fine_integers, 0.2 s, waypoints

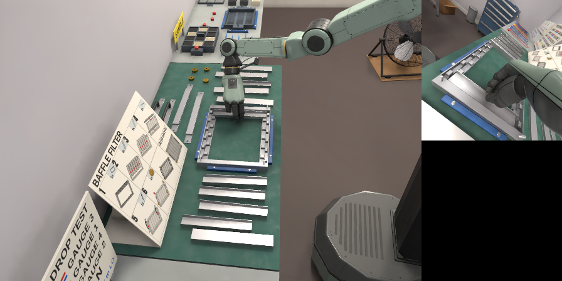R 671 -16 26, -3 -3 -100, -20 98 -2, 0, tips 20 48 148, 30 65 150, 8 63 149, -14 52 67. Base. Camera 414 1144 976, 23 -70 -67, -96 -26 -6
67084,-1581,2624,3144,-30972,419,0,1962,4795,14845,3038,6521,14964,813,6336,14925,-1352,5170,6702,0,0,0

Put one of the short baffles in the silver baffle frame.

67098,-1585,2326,3141,-30987,437,0,2019,5745,14538,2981,6143,14832,764,5858,14678,-1353,5173,6693,-5,0,1
